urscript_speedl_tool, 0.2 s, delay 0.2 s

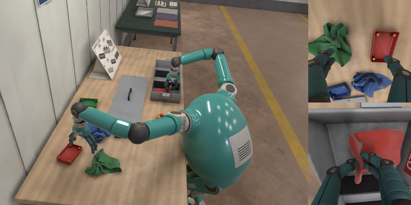R 205 1030 1609, -6 100 0, -100 -6 5, 0, tips 0 -6 145, 12 9 147, -12 9 146. L -285 973 931, 0 100 0, -95 0 33, 116, tips 0 67 146, 12 -65 147, -12 -66 147. Base. Camera 1087, 5 58 81, 100 -8 0

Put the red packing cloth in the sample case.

speedl(in_tool([0.001, -0.001, 0.025, 0.07, 0.00, 0.00]), a=5) # right
rq_move(255) # right
set_thumb([0.000, 0.000, 0.000]) # right
set_index([0.000, 0.000, 0.000]) # right
set_middle([0.000, 0.000, 0.000]) # right
speedl(in_tool([0.000, 0.000, 0.000, 0.00, 0.00, 0.00]), a=5) # left
rq_move(21) # left
set_thumb([0.000, 0.000, 0.000]) # left
set_index([0.000, 0.000, 0.000]) # left
set_middle([0.000, 0.000, 0.000]) # left
set_base([0.000, 0.000, 0.00])
